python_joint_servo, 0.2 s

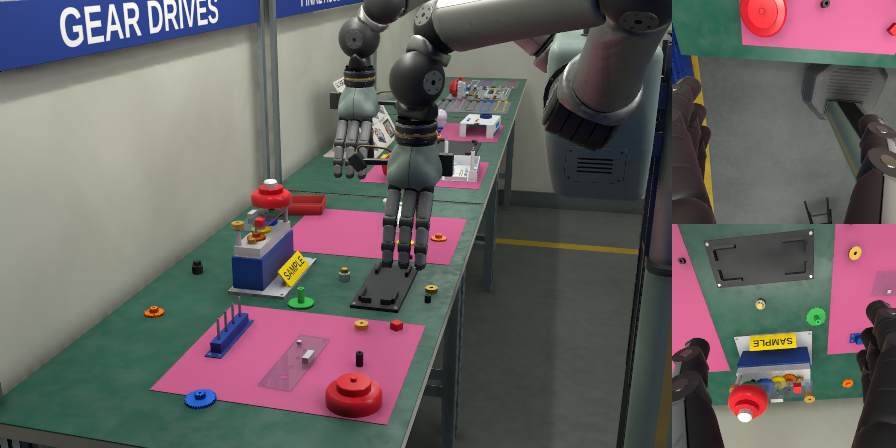R joints 127 -1 -108 89 -71 37 91, 481 75 283, 0 0 -100, 0 100 0, 126, tips 0 -75 145, 23 74 147, 0 74 147, -23 74 147. L joints 22 125 -13 138 -73 30 -139, 303 435 260, 0 0 -100, 0 -100 0, 126, tips 0 76 145, 23 -74 147, 0 -74 147, -23 -74 147. Torso joints 718. Base. Camera 102 1485 642, 28 -91 -32, -96 -29 -1
right.servo_j([2.221, -0.025, -1.892, 1.557, -1.240, 0.653, 1.585])
right.gripper.move(0.126)
right.move_thumb(0.000, -0.075, 0.145)
right.move_index(0.023, 0.074, 0.147)
right.move_middle(0.000, 0.074, 0.147)
right.move_ring(-0.023, 0.074, 0.147)
left.servo_j([0.392, 2.178, -0.233, 2.403, -1.268, 0.523, -2.420])
left.gripper.move(0.126)
left.move_thumb(0.000, 0.076, 0.145)
left.move_index(0.023, -0.074, 0.147)
left.move_middle(0.000, -0.074, 0.147)
left.move_ring(-0.023, -0.074, 0.147)
torso.move(0.718)
base.move(0.000, 0.000, 0.000)

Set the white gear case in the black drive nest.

right.servo_j([2.222, -0.013, -1.888, 1.572, -1.239, 0.648, 1.590])
left.servo_j([0.393, 2.181, -0.223, 2.413, -1.268, 0.527, -2.408])
base.move(0.011, 0.015, 0.015)
